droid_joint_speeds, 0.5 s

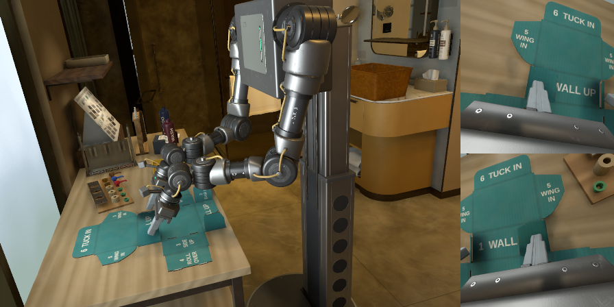R joints 7 1 -30 86 16 -60 15, 537 -102 37, 54 7 -84, 3 -100 -7, 0. L joints 7 -6 -27 83 22 -58 2, 539 73 38, 54 -9 -84, -6 -100 7, 0. Torso joints 918. Base. Camera 501 1094 641, -22 -91 -35, -96 26 -9

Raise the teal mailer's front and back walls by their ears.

[0.04, 0.55, -0.77, 0.54, 0.96, -0.15, -0.07, 0.64, 0.25, 0.23, -0.29, 0.20, 0.54, -0.62, -0.18, 0.64, 0.000, 0.000, 0.000, 0.000]
